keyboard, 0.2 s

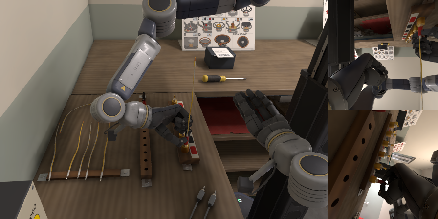R 82 433 503, 79 50 -35, 41 0 91, 0, tips 18 36 106, 19 56 108, 6 44 69, -9 40 62, -21 40 55. L 187 297 496, -46 -46 76, -39 -66 -64, 0, tips 15 -41 123, 22 -51 126, 4 -50 125, -12 -51 122, -27 -53 109. Base. Camera 493, 2 56 83, 100 -3 0

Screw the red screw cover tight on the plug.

R> f1 s1 e9 thumb 0 1 0 middle 0 0 -3 ring -1 0 -3 little 0 0 -2
